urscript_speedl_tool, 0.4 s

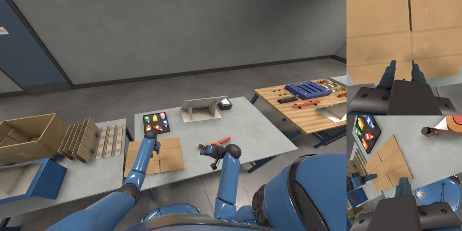R 190 726 337, -47 81 35, 82 55 -16, 0. L -142 835 395, 0 100 0, 98 0 -18, 40. Base. Head -9 47. Camera 941, 0 73 68, 100 0 0

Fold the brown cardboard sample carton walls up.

speedl(in_tool([0.018, -0.004, 0.107, -0.22, -0.18, -0.18]), a=5) # right
rq_move(255) # right
speedl(in_tool([-0.020, -0.110, 0.018, -0.11, 0.02, -0.15]), a=5) # left
rq_move(93) # left
set_base([-0.001, 0.001, 0.003])
set_head([0.00, 0.00])
